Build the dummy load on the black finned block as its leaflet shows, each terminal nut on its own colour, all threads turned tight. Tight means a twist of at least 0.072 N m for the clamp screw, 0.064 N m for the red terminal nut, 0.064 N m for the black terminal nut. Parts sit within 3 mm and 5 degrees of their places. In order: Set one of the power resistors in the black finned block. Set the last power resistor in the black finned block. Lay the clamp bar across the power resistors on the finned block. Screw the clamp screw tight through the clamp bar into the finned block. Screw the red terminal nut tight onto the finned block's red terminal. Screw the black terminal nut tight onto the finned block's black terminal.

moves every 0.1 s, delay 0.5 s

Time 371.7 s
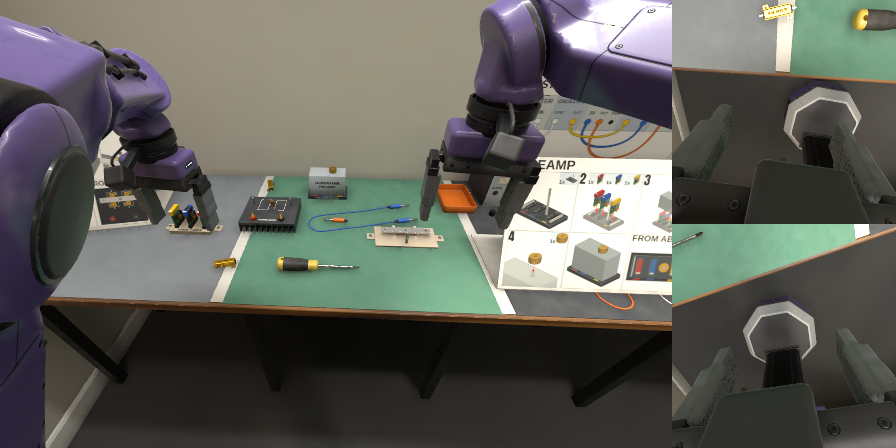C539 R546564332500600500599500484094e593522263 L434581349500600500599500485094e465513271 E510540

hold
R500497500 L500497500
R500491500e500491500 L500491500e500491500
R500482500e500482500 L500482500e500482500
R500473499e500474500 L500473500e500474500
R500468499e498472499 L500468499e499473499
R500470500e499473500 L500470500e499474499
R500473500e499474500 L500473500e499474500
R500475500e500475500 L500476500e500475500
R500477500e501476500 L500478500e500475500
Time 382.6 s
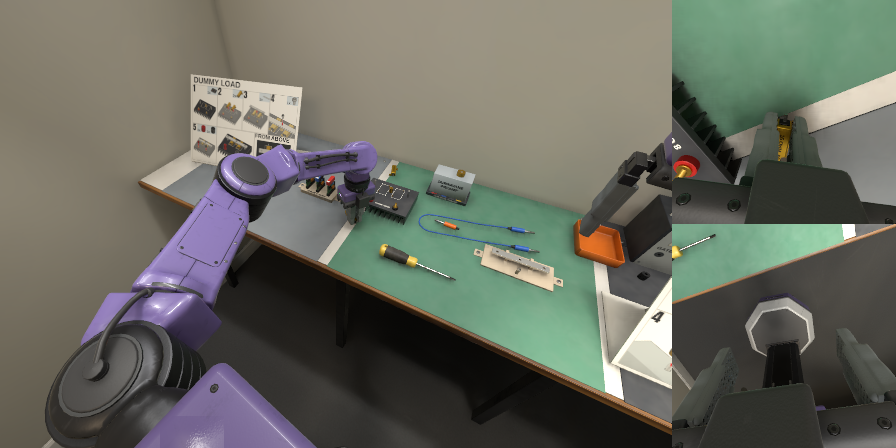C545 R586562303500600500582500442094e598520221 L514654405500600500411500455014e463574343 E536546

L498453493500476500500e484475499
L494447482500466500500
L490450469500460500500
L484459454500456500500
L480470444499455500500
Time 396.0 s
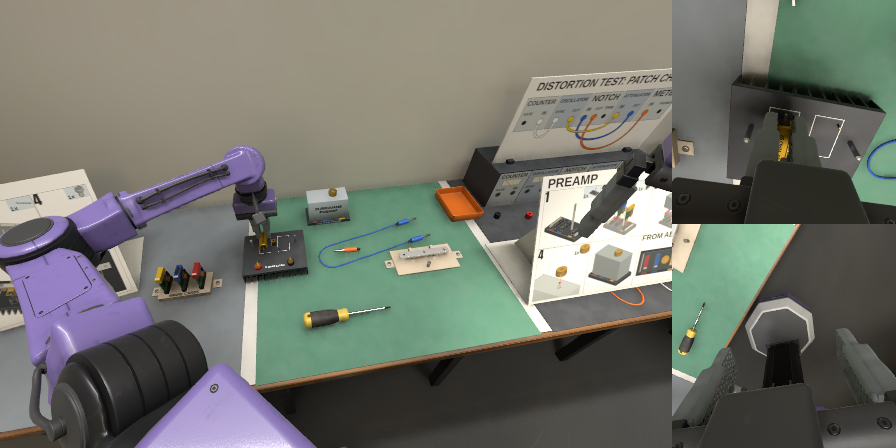C545 R586562303500600500582500442094e599520221 L453643379500600501598500519014e398582315 E536546

L500500499500500500524
hold
hold
hold
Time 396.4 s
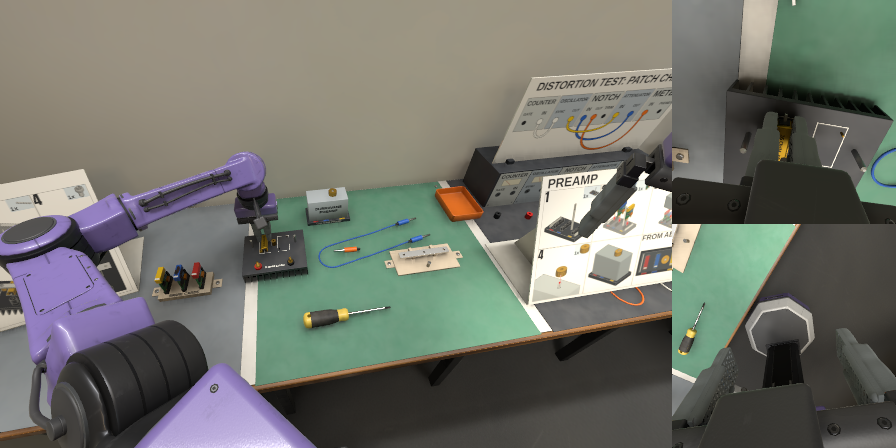C545 R586562303500600500582500442094e598520221 L453645379500600502598500519014e398582315 E536546

L500498500
L500487501500499500500
L499475504500498500500
L495465516501495500500
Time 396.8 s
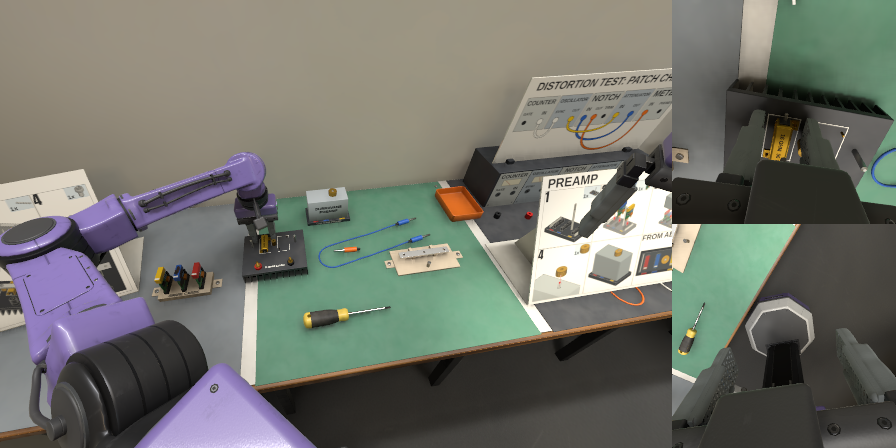C545 R586562303500600500582500442094e598520221 L453645379500600502598500519038e398582315 E536546

L489463531503492500500
L482472551508488501500
L478486565512486501500
L476506569513485501500
L478520564512486500500
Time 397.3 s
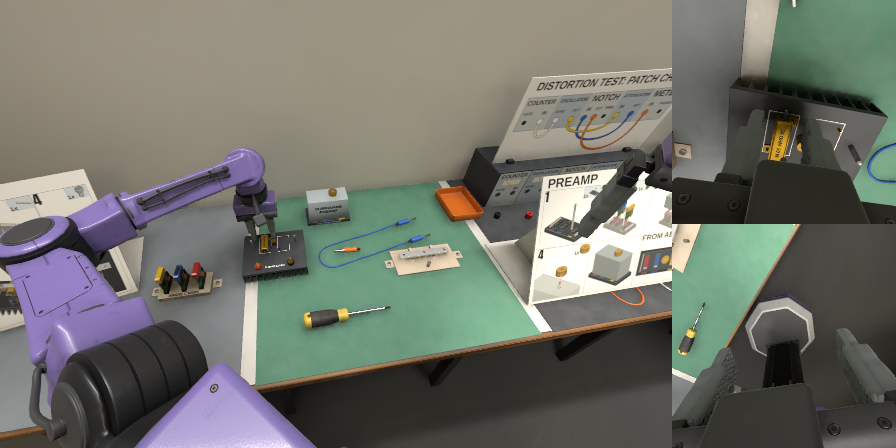C545 R586562303500600500582500442094e598520221 L452640379500600502598500520038e398581315 E536546

L484529545508489500500
L491529526505492499500
L496521510
hold
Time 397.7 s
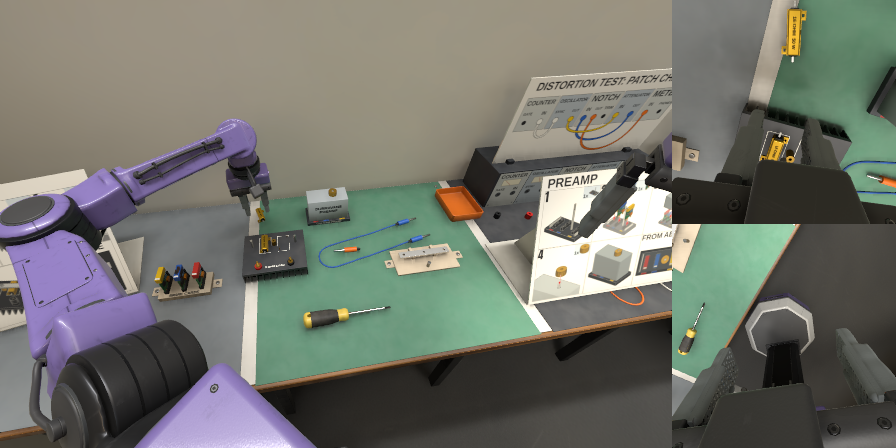C545 R586562303500600500582500442094e598520221 L445632401498599513593497536038e403570322 E536546

hold
hold
hold
L499511502500501501490
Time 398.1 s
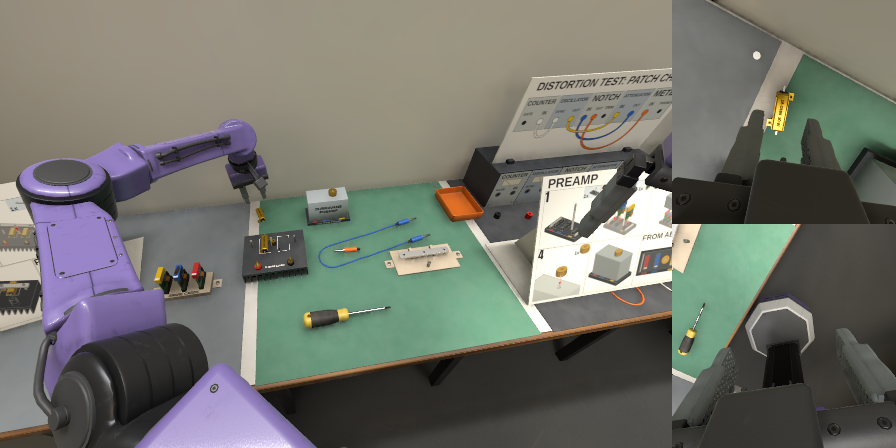C545 R586563303500600500582500442094e598520221 L441640412497598519589494546038e411566327 E536546

L498520503
L498525503500502501500
L499521503
L499518503
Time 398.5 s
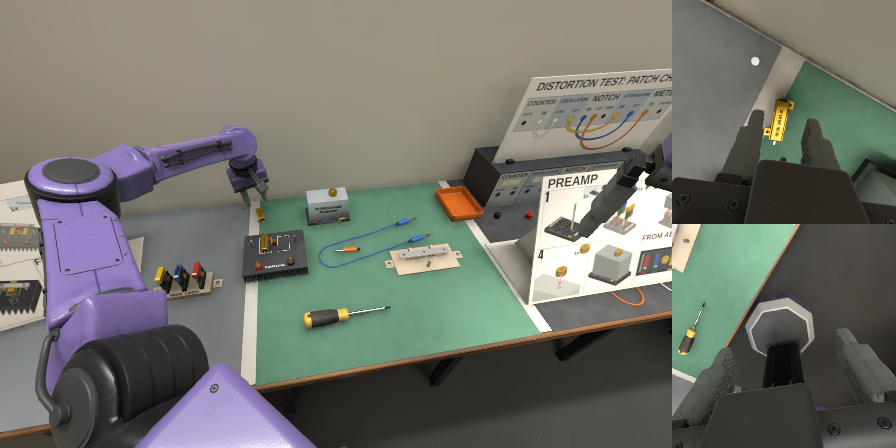C545 R586562303500600500582500442094e598520221 L440642413497598519588494547038e411566327 E536546

L499515503
L500510502
hold
hold
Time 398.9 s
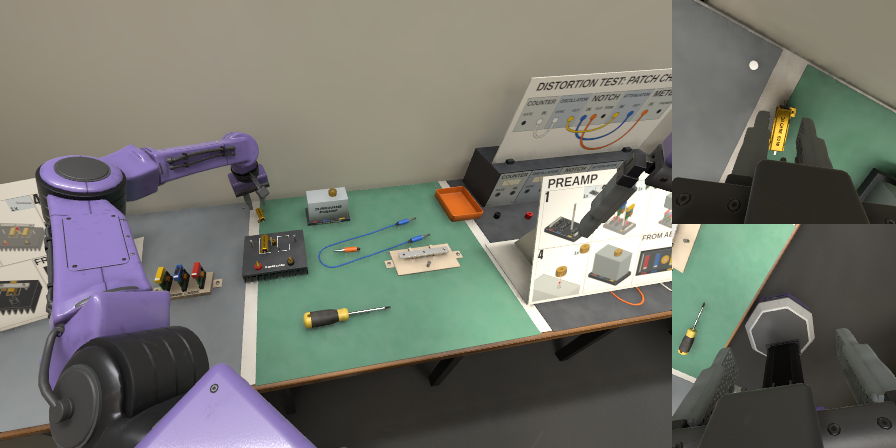C545 R586562303500600500582500442094e598520221 L440649414496598519589495545028e413566329 E536546

hold
L500499499500500500472
hold
L500500500
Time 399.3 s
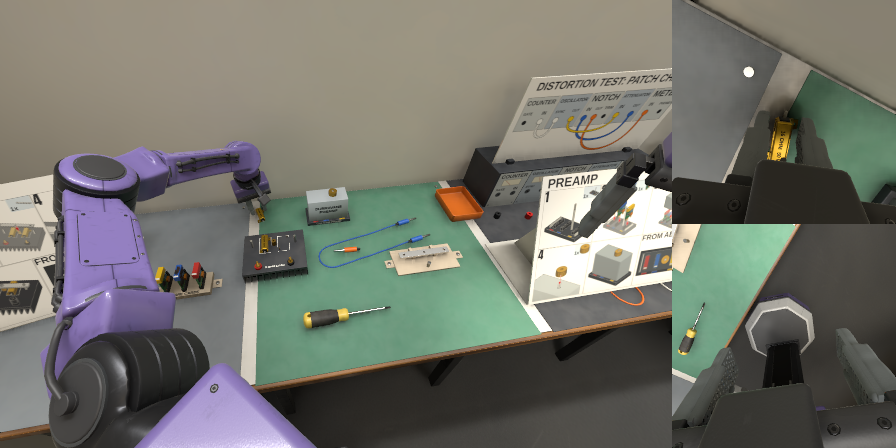C545 R586562303500600500582500442094e598520221 L440653415496598519589495545028e415567331 E536546

hold
L500498500
L500488500
L500475499500501500500
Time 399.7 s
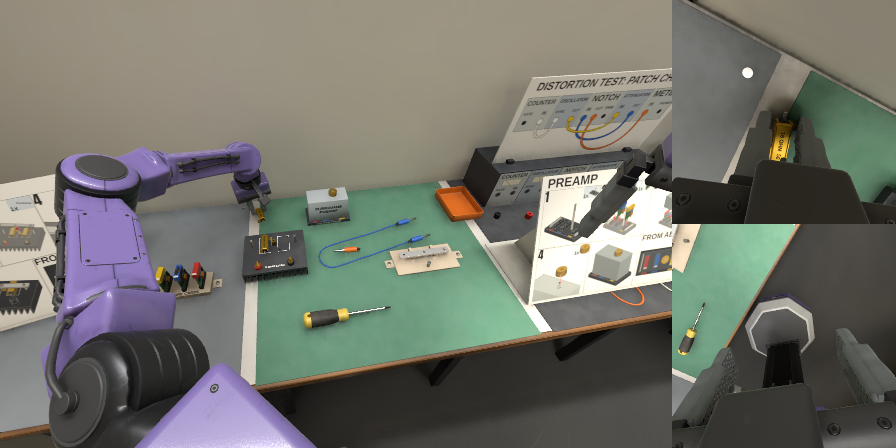C545 R586562303500600500582500442094e598520221 L440653415496598519589494545014e415567331 E536546

L502458498500502500500
L503445495500504501500e484496488
L508436489500506502500
L514436480499508502500
L525449465498509502500
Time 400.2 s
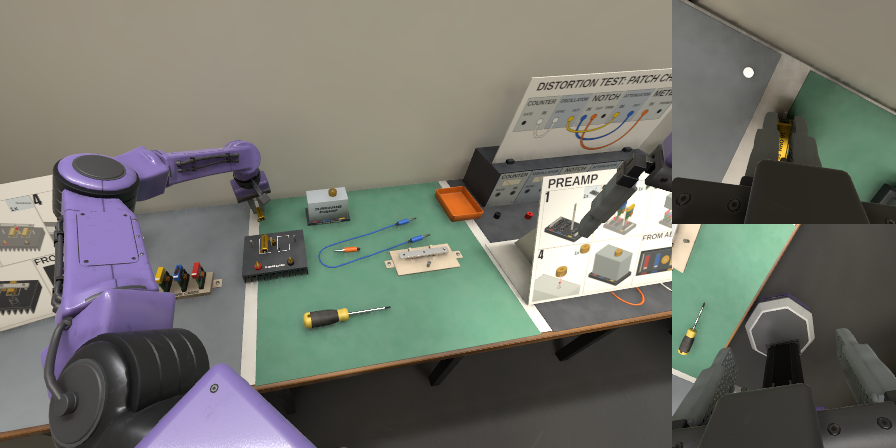C545 R586563303500600500582500442094e598520221 L440648414496598520590494544014e414566330 E536546

L534467452498509502500
L541487442497509502500
L542502440497509502500
L538522446497509501500
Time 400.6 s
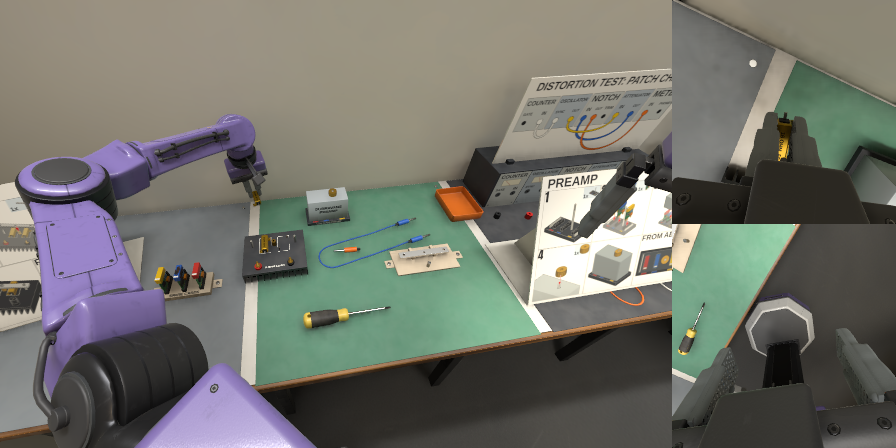C545 R586563303500600500582500442094e599520221 L443626410497598520593496537014e408565325 E536546

L531537456498508501500
L520542471498507501500
L511537484499505500500
L504522494
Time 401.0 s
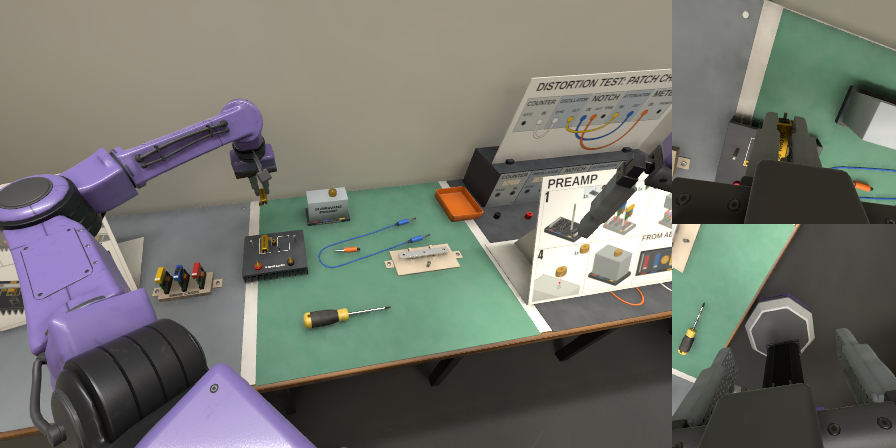C545 R586563303500600500582500442094e598520221 L457622391496598518596499527014e402570320 E536546

hold
hold
L500500499
hold
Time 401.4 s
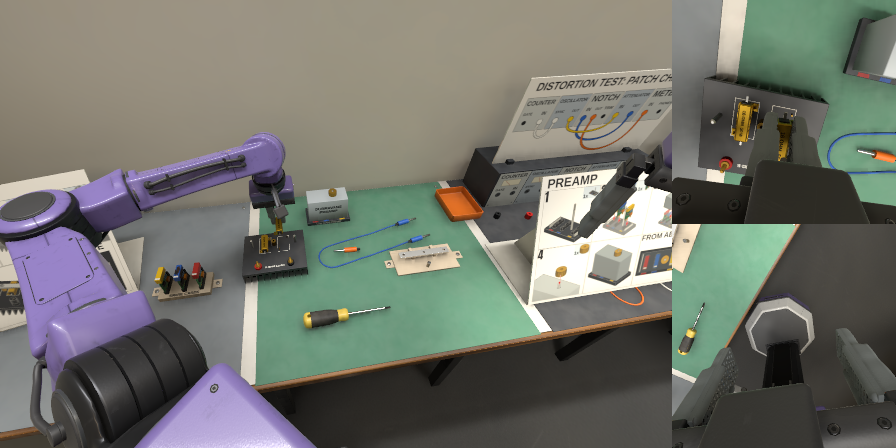C545 R586563303500600500582500442094e598520221 L464634381496598517598500519014e401574319 E536546

L500501500
L500508500
L500515500501500500500
L500517500501500499500
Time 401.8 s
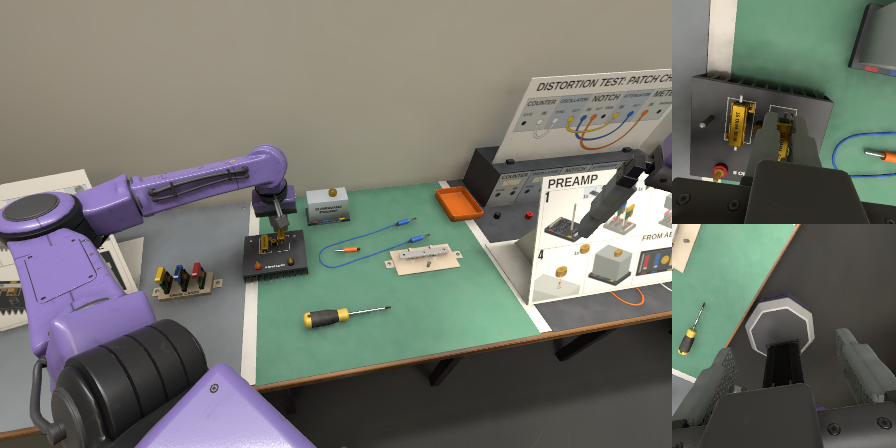C545 R586563303500600500582500442094e598520221 L464637381497599517598500519014e401575319 E536546

L500515500501500499500
L500512500
L500510500
hold
L500503500
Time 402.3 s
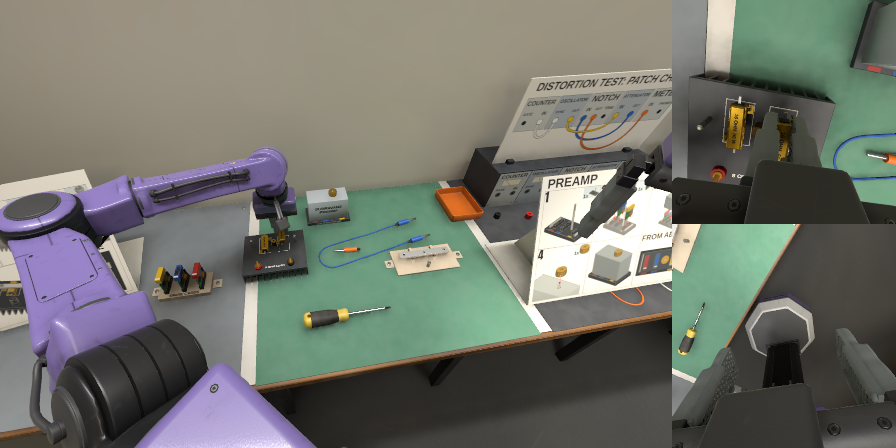C545 R586563303500600500582500442094e598520221 L464641381497598518598499519014e401575319 E536546

hold
hold
L500501500500500500524
hold
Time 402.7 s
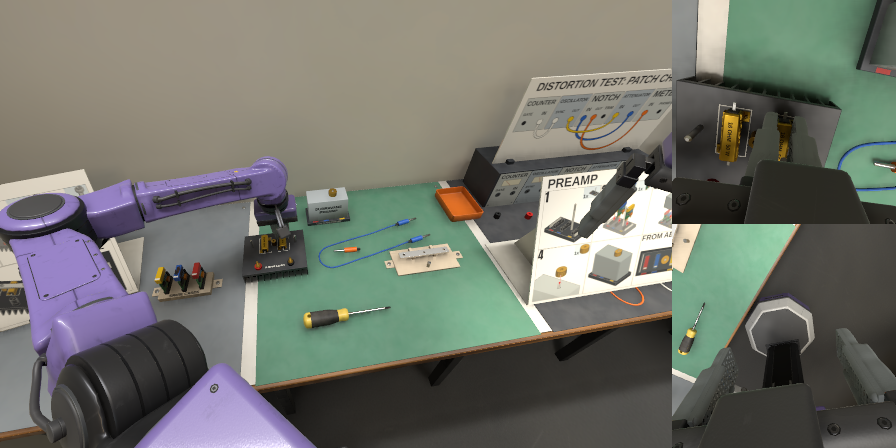C545 R586563303500600500582500442094e598520221 L464644381498598518598499519014e401575320 E536546

hold
hold
L500498499
L501488499500501500500
L502475499500503501500
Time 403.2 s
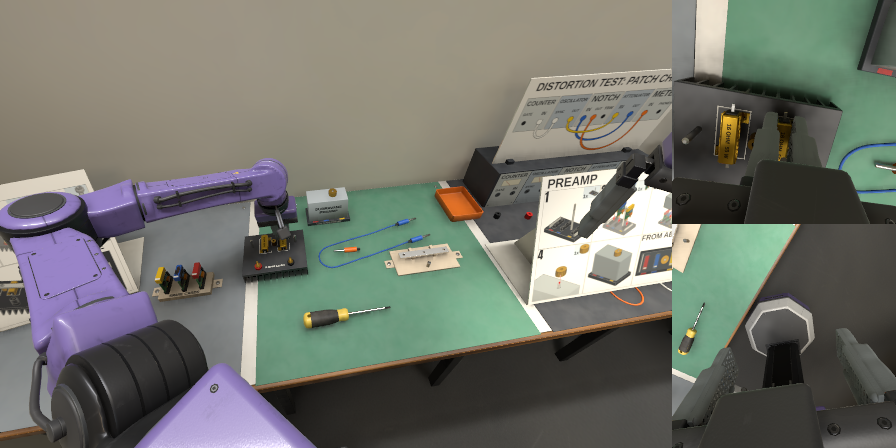C545 R586563303500600500582500442094e598520221 L465645381498598518598498519038e401575319 E536546

L504459500500509502500
L510448499500516503500
L525448498498523504500
L543456496497528505500e530447521
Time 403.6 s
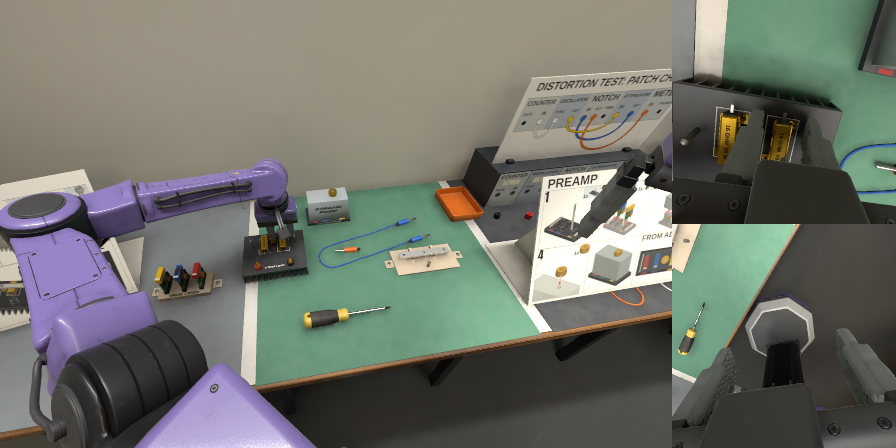C545 R586563303500600500582500442094e598520221 L465644381498598518598498519038e401575319 E536546

L559472495496529505500e545439526
L569487493495528504500e556449527
L573497493495526503500e562460526
L574500492495526502500e565473524
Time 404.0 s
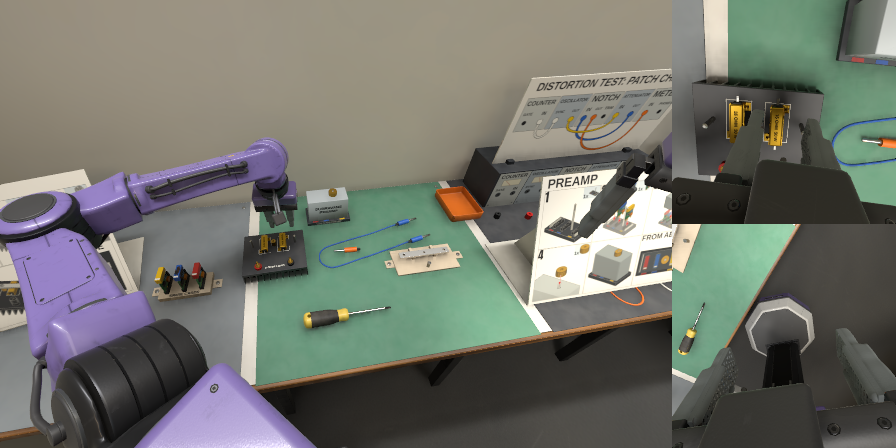C545 R586563303500600500582500442094e599520221 L470626381498598518600502497038e402571320 E536546

L574501492496526502500e565483520
L574501492496526501500e565491517
L573501493496525501500e565498513
L573500493495525500500e565504510
